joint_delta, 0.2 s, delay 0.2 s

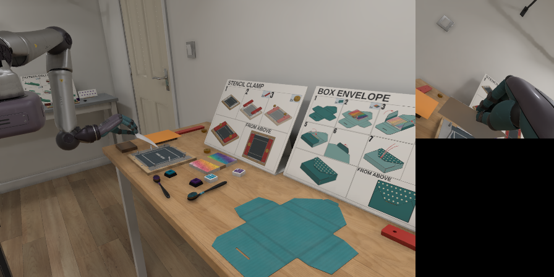R joints -54 84 -6 117 56 -100 21, 449 176 117, 82 -1 -57, 57 -1 82, 0, tips 15 39 126, 21 51 126, 3 50 127, -13 47 121, -28 49 110. Torso joints 816. Base. Camera 108 -884 419, 52 79 -32, 82 -56 -8

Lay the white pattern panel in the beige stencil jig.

R556561423516443487599500t500507498i500498499m500497498r500500501l500500500 B500500500
